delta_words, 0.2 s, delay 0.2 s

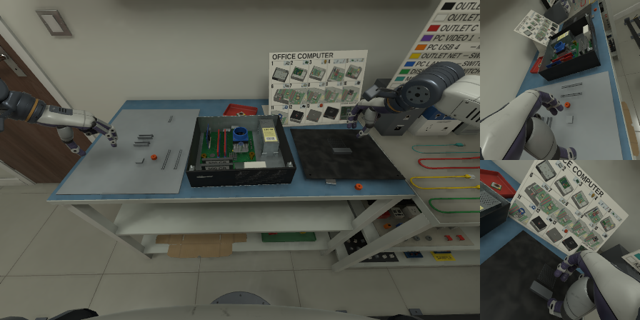R 384 366 465, 0 100 -1, 0 1 100, 37, tips 15 20 124, 24 73 125, 6 73 125, -10 40 66, -22 39 60. L -422 362 379, 0 100 0, -84 0 -54, 66, tips 15 -6 124, 23 -87 126, 6 -87 125, -10 -40 66, -21 -39 60. Base. Head 1 48. Camera 505, 0 74 67, 100 0 0

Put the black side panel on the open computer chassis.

R right 13 down 64 away 20 tipaway 1t500500500i500500500m500500500r500500499l500500500 L right 0 tipaway 0t500500500i500500500m500500500r500500500l500500500 B500500500
